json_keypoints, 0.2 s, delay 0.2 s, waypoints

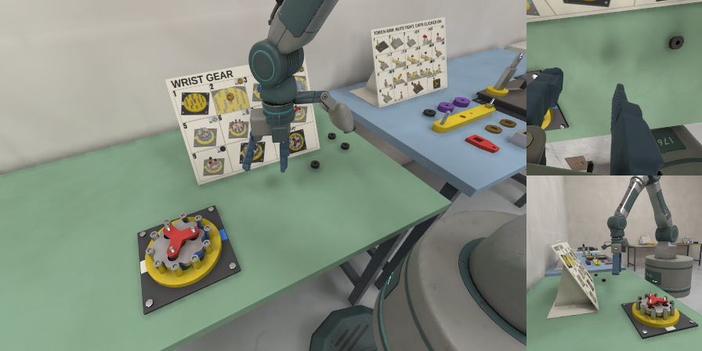R 493 58 112, -3 -3 -100, -65 -76 4, 74. Camera 175 368 499, 57 -45 -69, -65 -76 -4
{"arm": {"points": [496.9, 60.7, 231.9, 523.7, 93.2, 110.1, 462.3, 21.8, 113.9]}}

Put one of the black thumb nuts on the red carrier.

{"arm": {"points": [496.0, -4.8, 221.8, 527.4, 24.7, 100.3, 457.7, -38.6, 103.4]}}
